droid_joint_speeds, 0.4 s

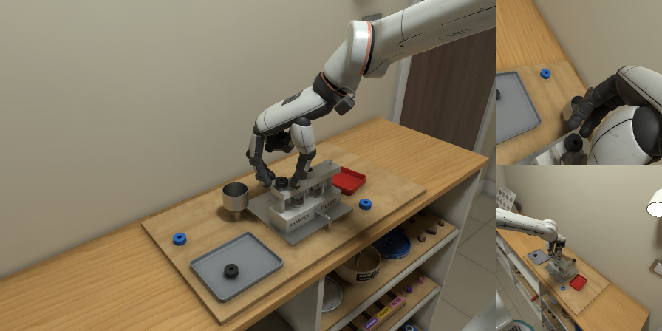R joints 2 -3 121 26 43 -73, 557 81 150, -1 1 -100, 83 56 0, 33, tips 22 39 177, 34 94 178, 8 94 178, -14 58 92, -31 56 83. Torso joints 504. Base. Camera 63 507 577, 70 -49 -52, -59 -81 -4

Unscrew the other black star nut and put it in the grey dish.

[-0.23, -0.16, 0.17, -0.72, -0.49, 1.65, 0.76, 0.000, 0.000, 0.000, 0.000, 0.000, 0.000, 0.000, 0.000, 0.000, 0.000, 0.000, 0.000, 0.002, -0.003, 0.002, 0.000, 0.000, 0.000, 0.000]
